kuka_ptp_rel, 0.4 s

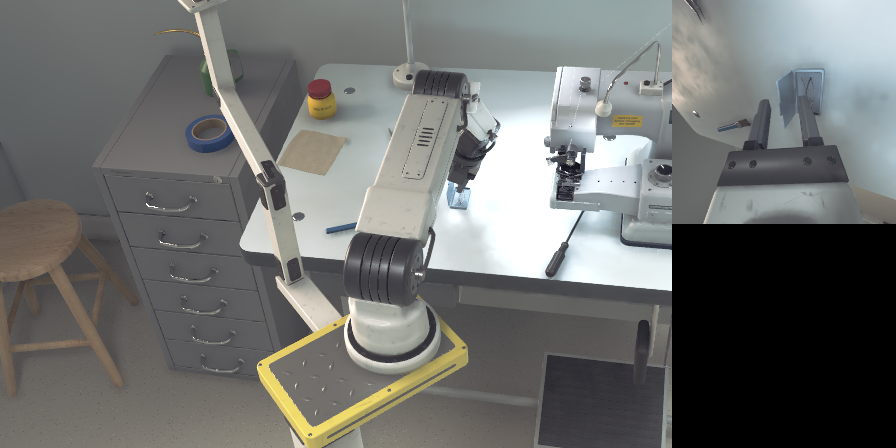R joints -41 75 64 37 38 -32, 509 436 43, -13 38 -92, 66 -65 -37, 31. Camera -312 -818 1328, 30 68 -67, 85 -50 -12

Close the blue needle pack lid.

PTP_REL {A1 -3.33, A2 -2.64, A3 2.31, A4 -18.40, A5 -4.91, A6 16.52}
